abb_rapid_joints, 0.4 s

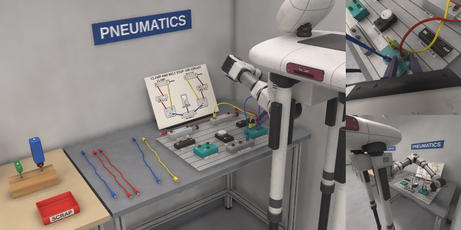R joints 0 108 114 117 90 104 9, 585 -205 73, 35 60 -72, 86 -51 0, 31. Torso joints 678. Base. Camera -708 1072 892, 79 -47 -39, -53 -85 -6
MoveAbsJ [0.0,108.2,114.5,116.7,90.2,104.2,8.8], vmax, fine, tool0;
g_MoveTo 31.4;
Set_torso [677.7];
Set_base [0.0,0.0,0.0];

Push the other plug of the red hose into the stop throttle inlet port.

MoveAbsJ [0.2,109.4,110.7,113.6,86.3,104.9,9.5], vmax, fine, tool0;
Set_base [0.0,-0.1,0.0];
